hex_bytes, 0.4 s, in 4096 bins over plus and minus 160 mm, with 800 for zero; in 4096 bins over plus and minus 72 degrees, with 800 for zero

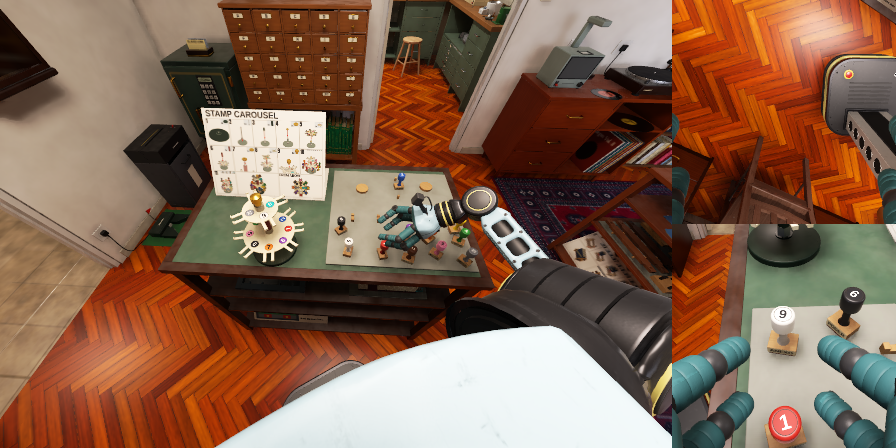R 135 490 351, -81 58 8, 10 0 100, 36, tips 18 -26 131, 19 26 131, -19 26 131, -19 -26 131. L -509 223 -54, 0 100 0, 90 0 43, 112, tips 19 66 131, 19 -66 131, -19 -66 131, -19 66 131. Base. Head -26 52. Camera 622, 0 79 61, 100 0 0

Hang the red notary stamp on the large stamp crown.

7FA8058037FC805804AD98008008008008008008008008008008008008047FF801800800800000800800800800800800800800800800800800800800800800800
